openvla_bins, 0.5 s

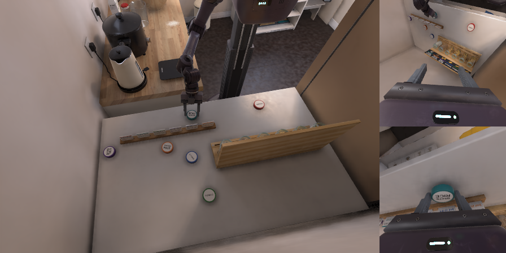R 12 -70 1003, 0 85 53, 100 5 -8, 59. L 441 -446 600, -37 83 43, 84 10 53, 80. Base. Camera 862, -4 -49 -87

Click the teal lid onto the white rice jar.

158 137 51 125 127 129 112 128 128 128 128 128 128 185 128 128 128
